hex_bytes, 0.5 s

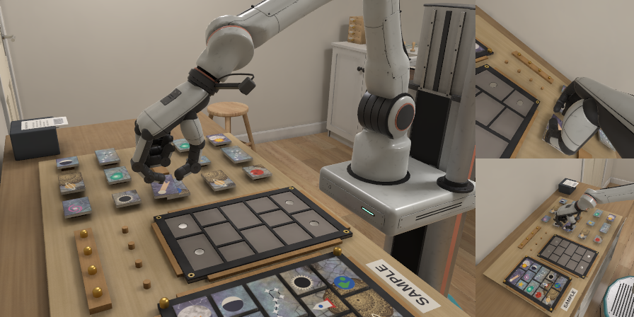R -136 374 771, -3 100 1, -91 -2 -42, 6, tips 25 47 155, 25 86 157, 9 62 105, -14 57 94, -30 56 84. Base. Camera 442, 0 39 92, 100 0 0

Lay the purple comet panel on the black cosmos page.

5A881A83082F839816CB57F47947F47F2871800800800800800800800800800800800800800
